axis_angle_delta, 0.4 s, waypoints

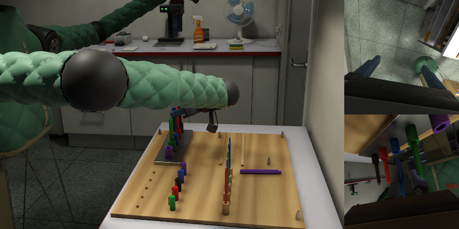R 629 71 136, -76 45 -46, -50 -86 0, 13. L 538 692 320, 0 0 -100, 0 -100 0, 110. Base. Camera 842 -1095 555, -18 92 -34, 98 18 -4

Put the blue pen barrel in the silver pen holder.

right position: 0.0 -0.1 -0.8; rotation: 0.80 0.49 -0.34 0.1; gripper: 0.0
left position: 0.0 0.0 0.0; rotation: -0.01 -1.00 -0.03 0.1
base: 0.0 0.0 0.0
